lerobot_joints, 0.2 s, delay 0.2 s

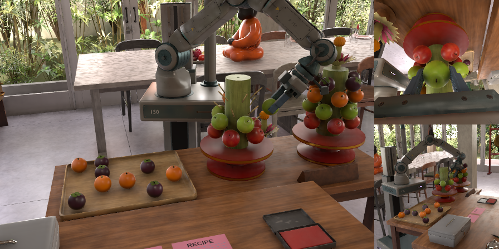R joints -64 46 -13 80 -15 87 -33, 400 355 219, 1 -65 -76, 100 2 0, 50. Torso joints 513. Base. Camera 1507 182 590, -93 -8 -37, -8 100 -2
{"j1.pos": -63.9, "j2.pos": 46.1, "j3.pos": -12.7, "j4.pos": 80.4, "j5.pos": -15.1, "j6.pos": 87.4, "j7.pos": -33.3, "grip.pos": 46, "t1.pos": 512.8, "forward.pos": 0.0, "left.pos": 0.0, "turn_left.pos": 0.0}

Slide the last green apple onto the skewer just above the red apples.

{"j1.pos": -62.9, "j2.pos": 46.0, "j3.pos": -12.9, "j4.pos": 85.6, "j5.pos": -15.9, "j6.pos": 82.8, "j7.pos": -33.0, "grip.pos": 43, "t1.pos": 512.8, "forward.pos": 0.0, "left.pos": 0.0, "turn_left.pos": 0.0}
